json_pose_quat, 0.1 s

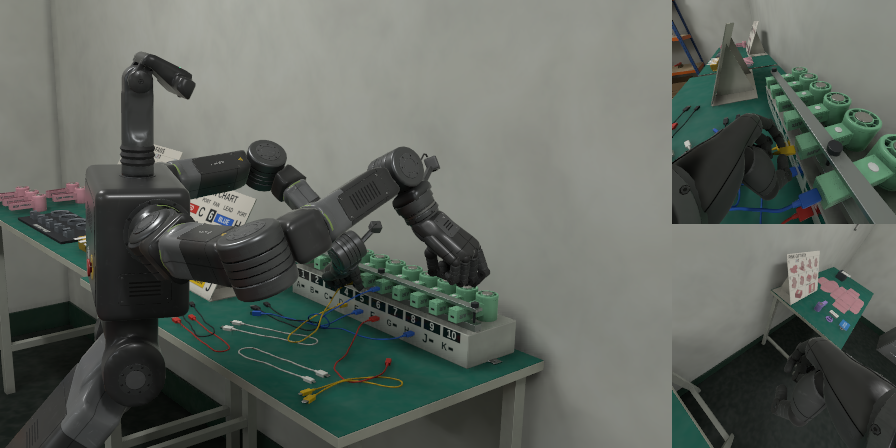R 472 -430 324, 14 25 -96, 65 -75 -10, 11, tips 17 29 107, 17 66 108, 6 43 74, -10 40 65, -21 39 60. L 549 240 97, 52 23 -82, 31 -95 -7, 0, tips 16 -39 104, 20 -62 107, 6 -45 62, -10 -43 56, -22 -42 51. Base. Camera -180 -1666 776, 32 91 -25, 94 -33 1
{"right": {"position": [0.472, -0.430, 0.324], "rotation": [0.095, -0.929, -0.339, -0.112], "gripper": 0.011, "thumb": [0.017, 0.029, 0.107], "index": [0.017, 0.066, 0.108], "middle": [0.006, 0.043, 0.074], "ring": [-0.010, 0.040, 0.065], "little": [-0.021, 0.039, 0.060]}, "left": {"position": [0.549, 0.240, 0.097], "rotation": [0.081, -0.944, -0.142, -0.287], "gripper": 0.000, "thumb": [0.016, -0.039, 0.104], "index": [0.020, -0.062, 0.107], "middle": [0.006, -0.045, 0.062], "ring": [-0.010, -0.043, 0.056], "little": [-0.022, -0.042, 0.051]}, "base": [0.000, 0.000, 0.000]}

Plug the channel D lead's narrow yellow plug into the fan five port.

{"right": {"thumb": [0.017, 0.029, 0.106], "index": [0.017, 0.065, 0.108], "middle": [0.006, 0.044, 0.074]}, "left": {"position": [0.552, 0.239, 0.097], "thumb": [0.021, -0.058, 0.092], "index": [0.022, -0.042, 0.094], "middle": [0.006, -0.045, 0.063], "little": [-0.021, -0.041, 0.051]}}
